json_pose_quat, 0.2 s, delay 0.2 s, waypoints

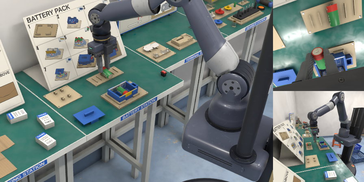R 564 73 96, -10 1 -99, -23 -97 1, 24. Camera -287 1306 1081, 40 -70 -59, -85 -53 6
{"arm": {"position": [0.564, 0.073, 0.096], "rotation": [0.001, -0.992, 0.117, 0.052], "gripper": 0.024}}

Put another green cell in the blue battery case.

{"arm": {"position": [0.496, 0.100, 0.092], "rotation": [-0.002, -0.993, 0.118, -0.001], "gripper": 0.010}}
